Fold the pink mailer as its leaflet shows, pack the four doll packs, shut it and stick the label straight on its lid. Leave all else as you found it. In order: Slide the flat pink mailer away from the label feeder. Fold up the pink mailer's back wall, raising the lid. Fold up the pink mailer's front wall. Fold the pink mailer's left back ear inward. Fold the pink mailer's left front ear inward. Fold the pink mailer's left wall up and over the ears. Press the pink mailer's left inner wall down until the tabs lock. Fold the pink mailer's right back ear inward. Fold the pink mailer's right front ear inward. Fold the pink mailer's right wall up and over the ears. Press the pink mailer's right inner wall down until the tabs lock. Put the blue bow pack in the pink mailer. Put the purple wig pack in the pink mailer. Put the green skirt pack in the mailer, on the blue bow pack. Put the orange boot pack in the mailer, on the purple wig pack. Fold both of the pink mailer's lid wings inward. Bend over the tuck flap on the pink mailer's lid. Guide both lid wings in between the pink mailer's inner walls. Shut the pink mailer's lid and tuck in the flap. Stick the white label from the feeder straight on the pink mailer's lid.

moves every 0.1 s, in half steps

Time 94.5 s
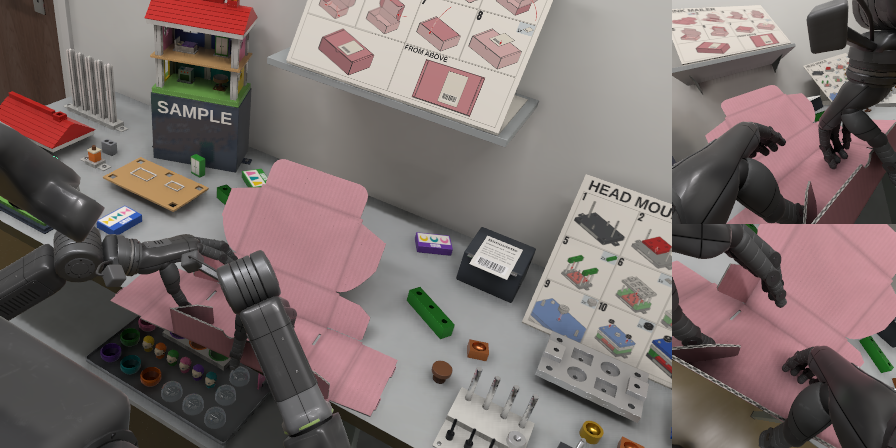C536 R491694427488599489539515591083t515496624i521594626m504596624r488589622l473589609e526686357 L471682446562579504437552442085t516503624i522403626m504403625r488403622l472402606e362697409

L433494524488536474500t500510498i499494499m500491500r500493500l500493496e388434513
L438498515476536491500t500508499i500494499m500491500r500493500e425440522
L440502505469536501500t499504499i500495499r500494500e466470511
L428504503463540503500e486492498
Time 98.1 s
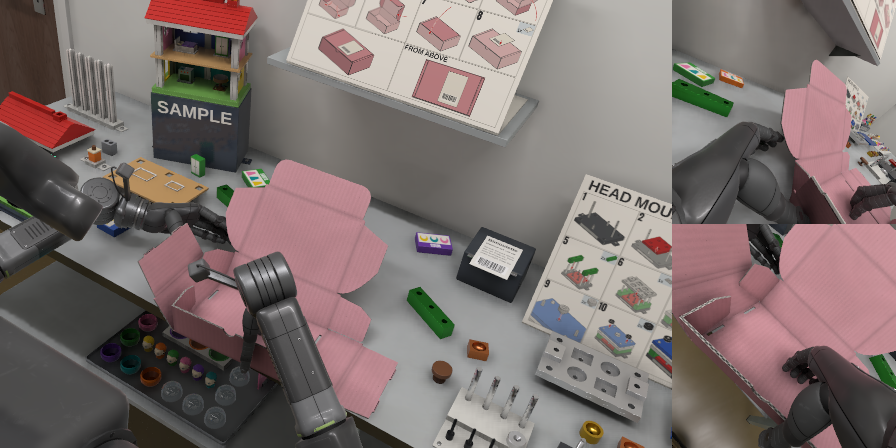C536 R493694427491599486518515597082t516496624i520595626m503593624r488589622l473589609e530685354 L466685478575532442439499421096t515510623i521395624m504394625r487393622l473397603e367683426

R517518488492462503500 L522488453476520504500
R516518490492462503500 L517486446474514508500
R516518490492464503500 L511486443472506511500t503501500
R511518490492474503500 L508484451476498513500
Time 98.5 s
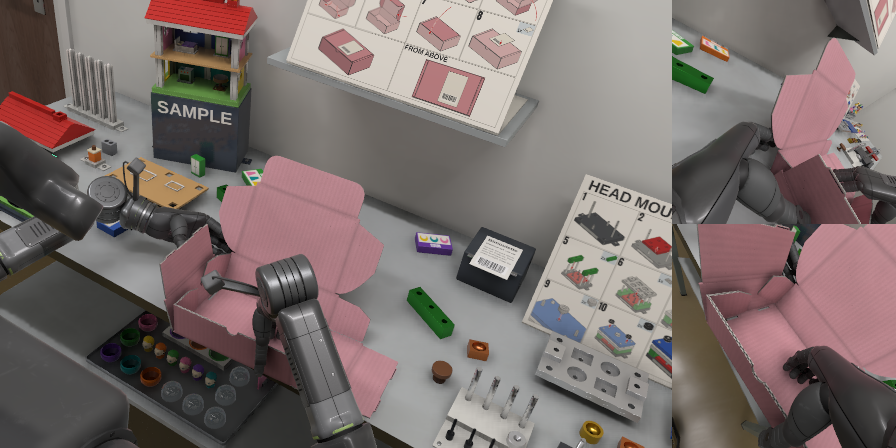C536 R495694426494599484497515599082t516496624i520596625m504590624r488589622l473589609e534683352 L468683469568525432433484427096t515509624i521395624m504394625r487393622l473397603e367682427

L508480460481494513500t503501499i500499500
L509478462485492513500t502501499e471484506
L514480462485492513500t502500499e475482506
L516488466490492506500t502499500i501500500
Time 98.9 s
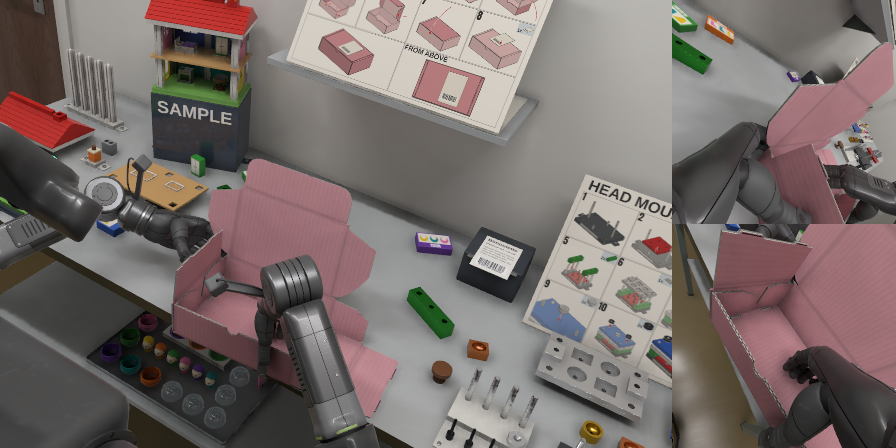C536 R496694426495599484492515599082t516496624i520596625m504590624r488589622l473589609e534683351 L470680462569523432438470427096t517509623i521395624m504394625r487393622l472397603e362680427

L518494471496492500500t503498501
L517506473500492496500t502498501i501499500
L516512475501492494500t501499501
L515518478507496490500
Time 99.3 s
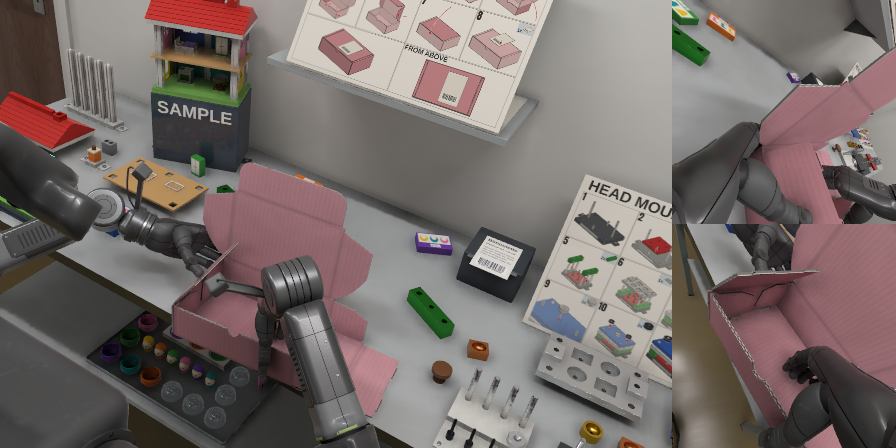C536 R496694426495599484492515598081t516496624i520595625m504590624r488589622l473589609e534683351 L473680457574520435442470424096t518507624i522394624m504394625r487393622l472397603e361681425

L513520482514502489500
L508520484521504488500t497500500i499500500
L503518488524504487500t494501499l499499499
L506512501522506491500t492501499
